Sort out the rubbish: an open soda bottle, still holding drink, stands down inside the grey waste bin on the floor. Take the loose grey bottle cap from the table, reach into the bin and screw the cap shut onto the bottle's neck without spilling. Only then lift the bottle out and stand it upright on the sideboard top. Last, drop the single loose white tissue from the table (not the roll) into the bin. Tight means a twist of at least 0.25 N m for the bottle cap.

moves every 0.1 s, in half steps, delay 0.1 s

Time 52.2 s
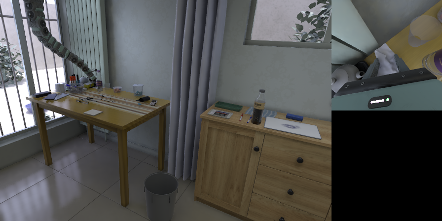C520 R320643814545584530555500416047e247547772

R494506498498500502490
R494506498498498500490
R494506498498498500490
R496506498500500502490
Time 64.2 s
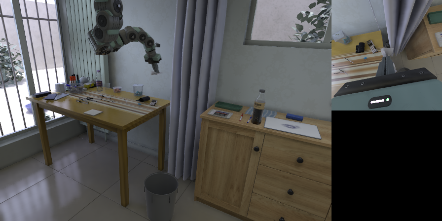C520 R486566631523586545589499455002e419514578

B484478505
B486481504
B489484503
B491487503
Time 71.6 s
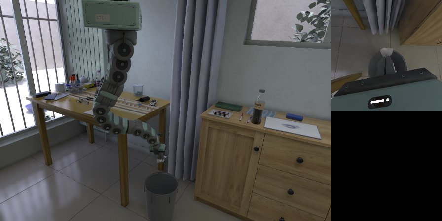C520 R500717576529588538594482470002e430631531

R506606475492494491500
R503606478494494494500
R504596482496494494500
R504584487496496494500
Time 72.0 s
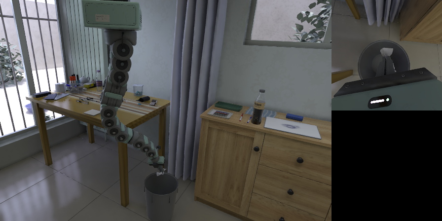C520 R500740570532588535594476475002e438640525

R501572490495496496500
R497560491494496498500
R500538494496498499540
R501516496498498499540
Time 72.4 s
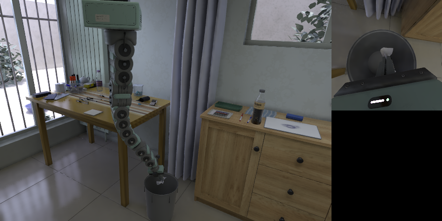C520 R501756568534588533594473478002e451645525

R497506497498500499540
R496502499500500500540
R499500502500500500540
R502500501500500500532
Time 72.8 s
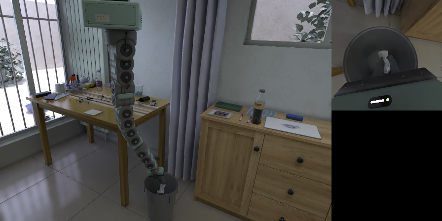C520 R501758567534588532593472478023e453646525

hold
hold
hold
hold
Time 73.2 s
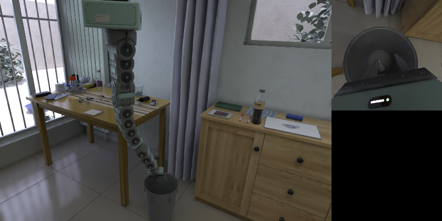C520 R501758567534588532593472478055e453645525

hold
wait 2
R497484503500500500506
R494466504
R489446503500500500500e431484498
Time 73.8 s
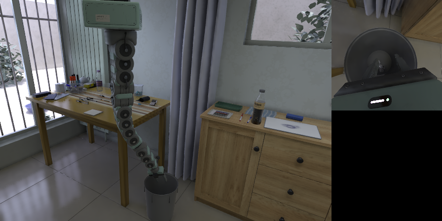C520 R501756567534588532593472478055e452645525

R490430505e430478496
R490418505e430472500
R487414508
R489426507
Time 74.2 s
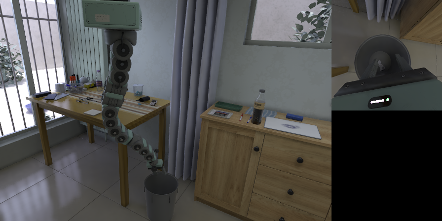C520 R498743568534588532594472479061e437641526

R492446504
R499470504
R497490503
R501496503
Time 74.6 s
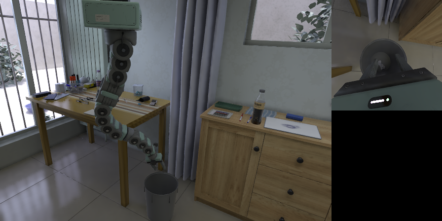C520 R497731569534588532594472479061e429636527

hold
hold
hold
hold
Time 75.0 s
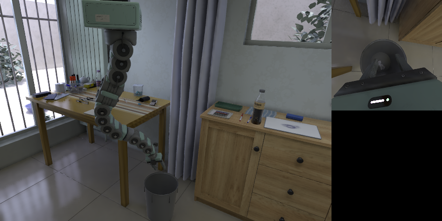C520 R497731569534588532594472479061e429636527

hold
hold
hold
hold
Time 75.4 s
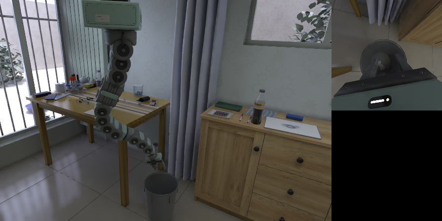C520 R497731569534588532594472479061e429636527

done
